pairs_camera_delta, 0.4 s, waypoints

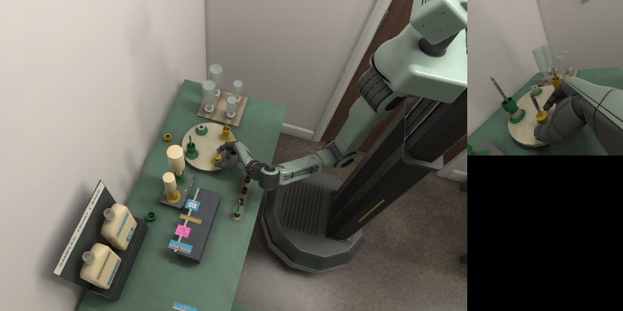R -58 7 1457, -81 19 56, 12 -87 47, 25, tips 19 26 149, 19 87 150, 8 53 84, -14 50 75. Base. Camera 1361, 5 -47 -88

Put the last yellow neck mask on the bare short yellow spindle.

position x=+33 y=-15 z=-21 rotation rx=+0.4 ry=+0.0 rz=-1.5 grip=+8 thumb thumb_x=+0 thumb_y=-6 thumb_z=+0 index index_x=+0 index_y=+5 index_z=+0 middle middle_x=+0 middle_y=+0 middle_z=+4 ring ring_x=+1 ring_y=-1 ring_z=+5 | base forward=+0 left=+0 turn_left=+0.0
